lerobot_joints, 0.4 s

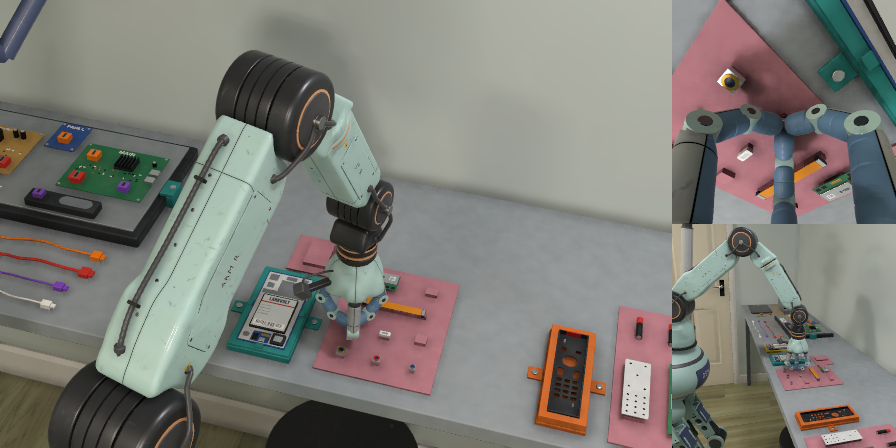R joints -3 36 104 0 32 -31, 481 23 864, 0 0 -100, 84 55 1, 4, tips 0 -10 133, 9 5 134, -8 5 134. Torso joints 290. Base. Camera -501 -532 1989, 66 40 -63, 54 -84 4
{"j1.pos": -2.5, "j2.pos": 36.1, "j3.pos": 104.3, "j4.pos": -0.3, "j5.pos": 32.5, "j6.pos": -30.6, "grip.pos": 3, "thumb_x.pos": 0.0, "thumb_y.pos": -10.3, "thumb_z.pos": 133.3, "index_x.pos": 8.5, "index_y.pos": 4.9, "index_z.pos": 133.5, "middle_x.pos": -8.2, "middle_y.pos": 5.0, "middle_z.pos": 133.6, "t1.pos": 290.2, "forward.pos": 0.0, "left.pos": 0.0, "turn_left.pos": 0.0}

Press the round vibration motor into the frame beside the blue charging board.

{"j1.pos": -2.8, "j2.pos": 34.8, "j3.pos": 104.9, "j4.pos": -0.4, "j5.pos": 33.2, "j6.pos": -30.2, "grip.pos": 0, "thumb_x.pos": 0.0, "thumb_y.pos": -5.0, "thumb_z.pos": 129.3, "index_x.pos": 0.3, "index_y.pos": 0.8, "index_z.pos": 127.5, "middle_x.pos": 0.0, "middle_y.pos": -0.1, "middle_z.pos": 127.7, "t1.pos": 290.2, "forward.pos": 0.0, "left.pos": 0.0, "turn_left.pos": 0.0}
